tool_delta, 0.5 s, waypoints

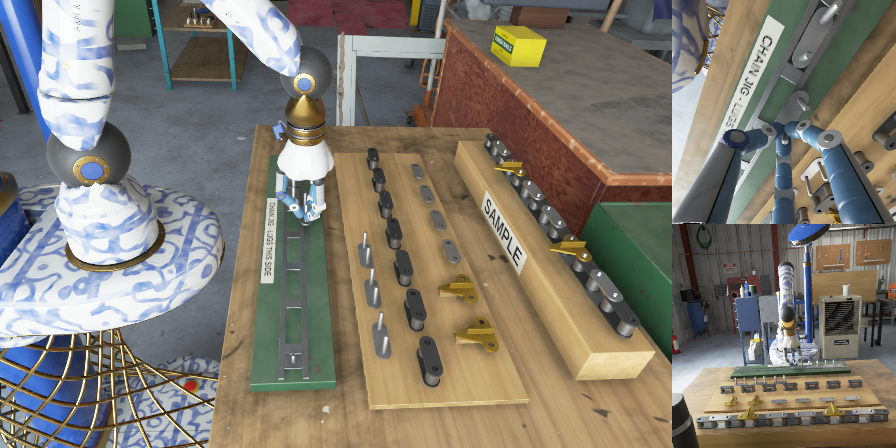R -30 474 661, 1 100 6, 100 -1 7, 3, tips 0 -9 146, 8 5 147, -8 5 146. Base. Camera 533, 3 60 80, 100 -5 0

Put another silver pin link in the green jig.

R499478504501502500497t500506497i492495495m507497496 B500500500
